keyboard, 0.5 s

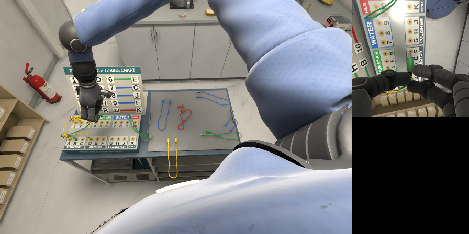R -367 645 405, -20 97 -16, -8 -18 -98, 0, tips 0 -10 158, 15 13 159, -15 5 160. Base. Head -25 58. Camera 900, 0 85 52, 100 0 0

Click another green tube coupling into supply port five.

> a103 r82 w7 k1 q1 j9 thumb 0 2 -1 index 0 -2 0 middle 0 -1 0
